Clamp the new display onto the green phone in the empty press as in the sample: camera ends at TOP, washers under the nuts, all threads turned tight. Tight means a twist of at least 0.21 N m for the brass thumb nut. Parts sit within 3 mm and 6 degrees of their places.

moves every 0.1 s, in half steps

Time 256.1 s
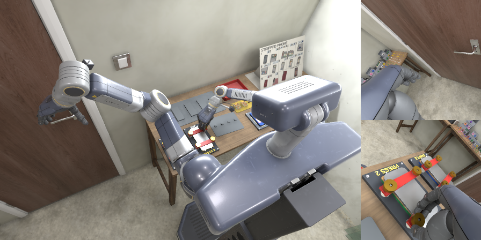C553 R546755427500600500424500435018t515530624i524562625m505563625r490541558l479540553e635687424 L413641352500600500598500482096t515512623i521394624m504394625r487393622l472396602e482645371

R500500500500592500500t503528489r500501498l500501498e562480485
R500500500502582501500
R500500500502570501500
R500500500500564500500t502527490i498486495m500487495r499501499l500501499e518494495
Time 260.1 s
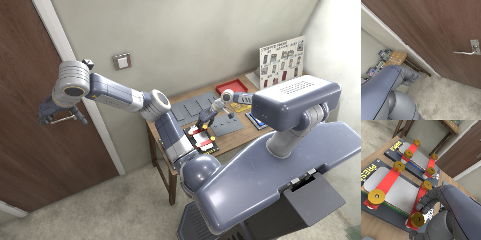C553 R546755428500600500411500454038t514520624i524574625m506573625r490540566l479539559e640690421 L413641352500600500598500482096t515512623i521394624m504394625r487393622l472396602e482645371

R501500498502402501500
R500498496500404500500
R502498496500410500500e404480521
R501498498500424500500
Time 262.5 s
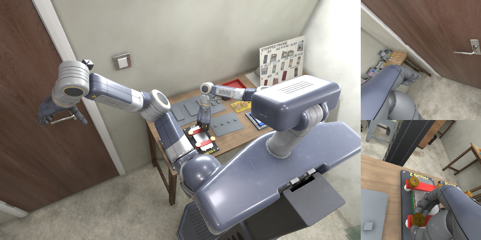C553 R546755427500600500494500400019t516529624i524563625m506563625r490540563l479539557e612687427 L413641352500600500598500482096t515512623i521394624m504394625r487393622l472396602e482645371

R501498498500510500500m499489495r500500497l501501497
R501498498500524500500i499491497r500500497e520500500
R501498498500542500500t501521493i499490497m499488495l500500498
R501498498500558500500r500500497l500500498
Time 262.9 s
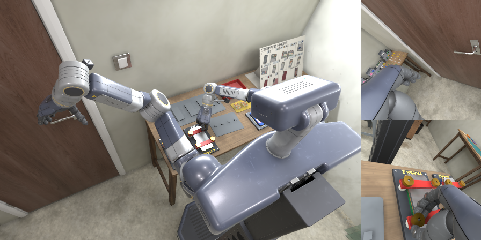C553 R546755427500600500470500405019t515529624i524563625m506563625r490540560l479540554e618688427 L413641352500600500598500482096t515512623i521394624m504394625r487393622l472396602e482645371

R503500499500574500500i498491497m500489496l500500498e574514488
R503500499500588500500r500501497l500501498
R501498498500594500500l500501498e589512475
R501500498502598501500
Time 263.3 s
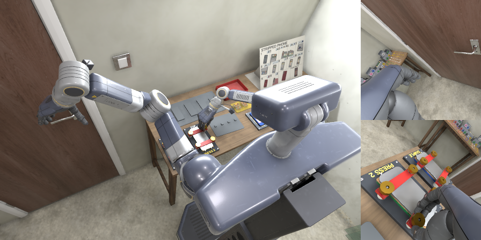C553 R546755427501600500417501444019t514529624i523563625m506564625r490541557l478541552e636691423 L413641352500600500598500482096t515512623i521394624m504394625r487393622l472396602e482645370

R501500498500590500500t503522492i499490497m500487495r500501499l500501499e565492479
R500498500499580502500t504524491m500486494
R500500500500568500500t505526490i498489496m499485493r499501499
R501500498500556500500t505528490i497488496m499484493r499501499
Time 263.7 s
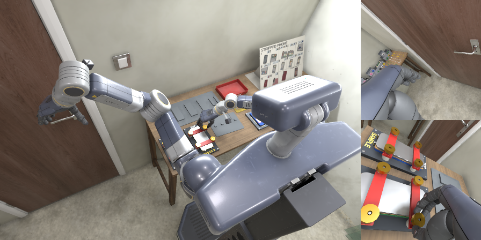C553 R546755427500600500400500498018t514530624i524562625m506564625r490542556l478542551e647688419 L413641352500600500598500482096t515512623i521394624m504394625r487393622l472396602e482645371

R501498498500546500500t505528489
R501498498500540500500t506529489i498487496r500501499
R501500498500536500500t506529488i498487495m500484493e503516493
R501500498500536500500
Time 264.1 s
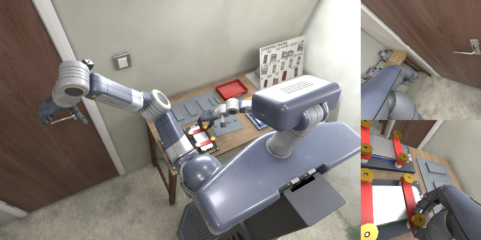C553 R546755427500600500404500527018t513530624i525562625m506564625r490543556l478542551e649690418 L413641352500600500598500482096t515512623i521394624m504394625r487393622l472396602e482645371

R501498498500536500500
R501498498500534500500
R500498500500534500500t509529488m499483492
R500498500500536500500
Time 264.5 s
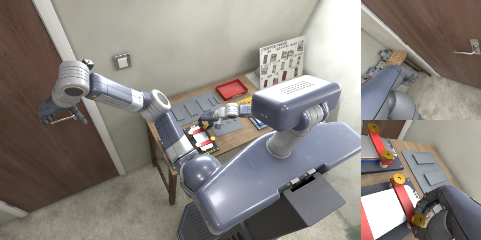C553 R546755427500600500414500551017t513530624i525562625m506563625r490543556l478542551e648698414 L413641352500600500598500482096t515512623i521394624m504394625r487393622l472396602e482645371

R501498498500536500500
R501498498500534500500e482528492
R500498500500534500500
R500498500500536500500
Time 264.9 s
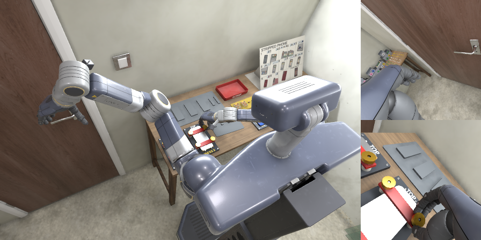C553 R546755427500600500431500572017t513530624i525562625m506563625r490543556l478542551e645705411 L413641352500600500598500482096t515512623i521394624m504394625r487393622l472396602e482645371

R501498498500536500500
R501498498501534498500
R501498498501534498500t505515496i498493498m500492497
R503498499500536500500t501500500i499500500m500499500
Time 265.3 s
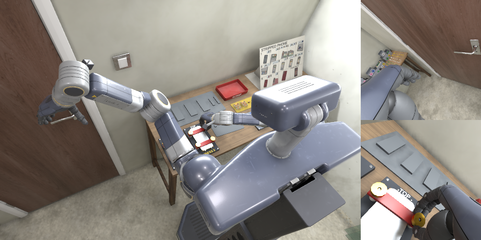C553 R546755427500600500452500588018t512530624i525562625m506564625r490543556l478542551e639712409 L413641352500600500598500482096t515512623i521394624m504394625r487393622l472396602e482645371

R503498499500528500500t501498500i500502500m500501500e474510499
Rt502497500i500503500m500502500
Rt502497500i500503500m500503500
Rt502493500i500508500m500508500r500499502l500499501
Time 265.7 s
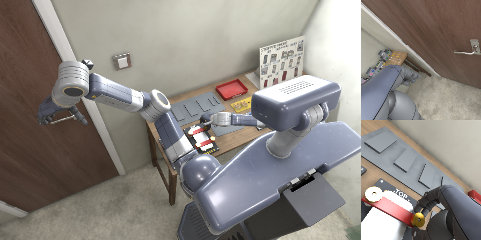C553 R546755427500600500460500592025t513526624i525566625m506567626r490543556l478542551e636713408 L413641352500600500598500482096t515512623i521394624m504394625r487393622l472396602e482645371

Rt502493500i499508500r500497503l500500503
R501500498r500498506l500499503
Rt501499501i499501501m500501500r500499504l501498506
R501500498500492500500r500500503
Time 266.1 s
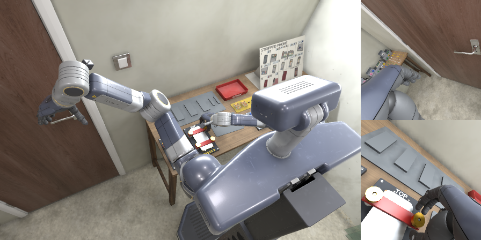C553 R546755427500600500459500591037t515520624i524573625m506573626r490541561l478540556e636713408 L412641352500600500598500482096t515512623i521394624m504394625r487393622l472396602e482645371

R501500498500480500500i500499500r500500502
R503498499500464500500r500500502l500500502
R503498499500448500500r500500502l500500502
R503500499499436502500r500500502e548446520
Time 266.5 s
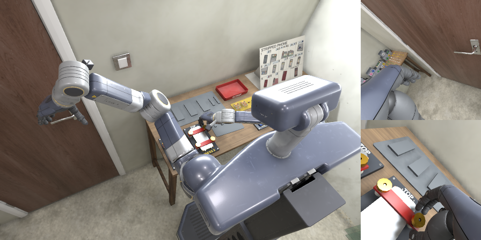C553 R546755427501600500432501574036t515521625i524572625m506572626r490540564l478539559e642709410 L413641352500600500598500482096t515512623i521394624m504394625r487393622l472396602e482645371

R503500499499428502500r500500502
R503498499500432500500r500500502
R503498499500444500500
R501498498499462502500e507450523
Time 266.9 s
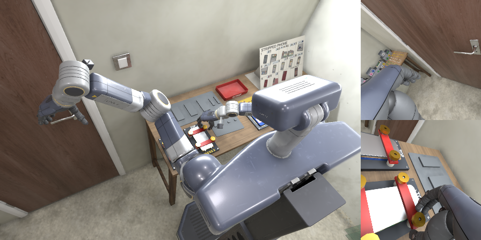C553 R546755427501600500406501535036t515521625i524572625m506572626r490540566l478539560e648694416 L413641352500600500598500482096t515512623i521394624m504394625r487393622l472396602e482645371

hold
hold
Rt500502500m500499500
Rt500511500i500491501m500490500
Rt500512500i500489501m500488500
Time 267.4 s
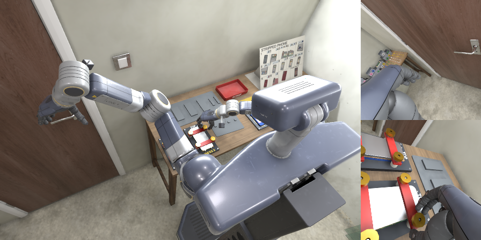C553 R546755427500600500405500532032t515523625i524571625m506570626r490540566l478539560e649691417 L413641352500600500598500482096t515512623i521394624m504394625r487393622l472396602e482645371

Rt500506500i500489500m500494500
Rt500502499i499497499m500499499
Rt502515495i498493497m500494497r500500499l501500499
Rt503525491i498489496m500489495r500500497l501500497
R501498498500508500500
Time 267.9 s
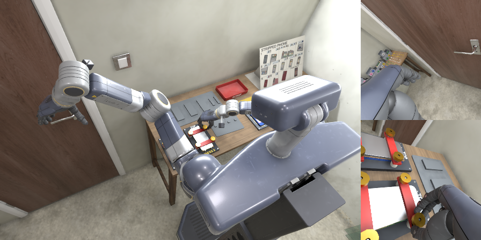C553 R546755427500600500405500532019t515529624i524564626m506564625r490540565l479539559e649691417 L413641352500600500598500482096t515512623i521394624m504394625r487393622l472396602e482645371

R501498498500522500500i498488496m499489496r500500497
R501498498500534500500t503523492r500500497l501500497
R501498498502540501500t504525491i497487496m499488495
R500498500502542501500t507528489i497486495m500486494r500500497
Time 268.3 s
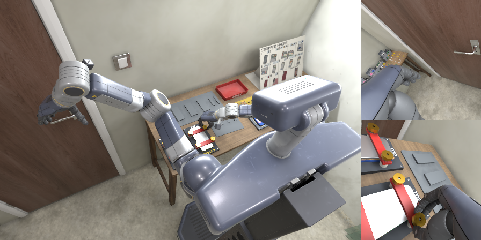C553 R546755427500600500415500553018t511530624i524563625m506564625r490540561l479539555e648699413 L413641352500600500598500482096t515512623i521394624m504394625r487393622l472396602e482645371

R502498501500540500500t509531488i497485495m500485493r500500497l500500498
R502498501501536498500t511532487m499484493l500500498e477526493
R502498501501534498500r500501497
R502498501500534500500t512532487l500501498
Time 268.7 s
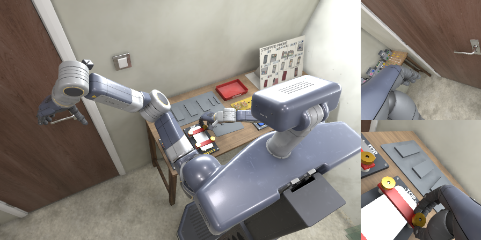C553 R546755427500600500431500572018t510530624i524562625m506564625r490540559l479539553e643707410 L412641352500600500598500482096t515512623i521394624m504394625r487393622l472396602e482645371

R502498501500536500500
R502498501500536500500t513531487m500485493r499501499
R503498499500536500500t513530488r499501499l500501499
R503498499501536498500t513529488i498487495m500486494e465516499
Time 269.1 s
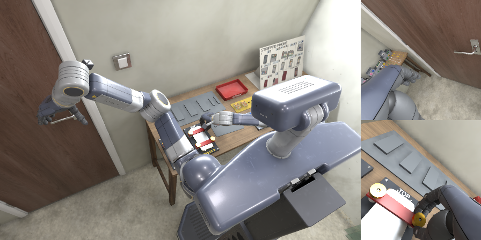C553 R546755427499600500455500589018t511530624i524562625m506563625r490541557l479540551e637713408 L413641352500600500598500482096t515512623i521394624m504394625r487393622l472396602e482645371

R503498499501534498500t512528489r500502499
R503498499500534500500m500487494l500501500
R503498499500536500500t512528489
R501498498500536500500t514528489
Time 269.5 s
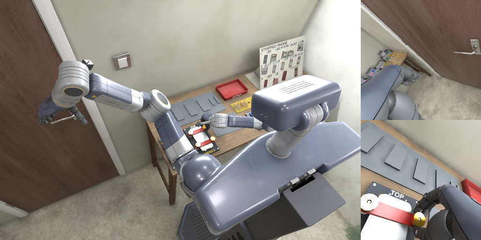C553 R546755427500600500480500598018t510530624i525562625m507564625r490543556l478542551e630716407 L412641352500600500598500482096t515512623i521394624m504394625r487393622l472396602e482645371

R501498498500536500500t514526490i497488496
R504498500501536498500t505513497i498495499m499492498e462506502
R506498501501536498500t494499500i500501500m500499500
R507498499500526500500t494498500i500503500m500500499
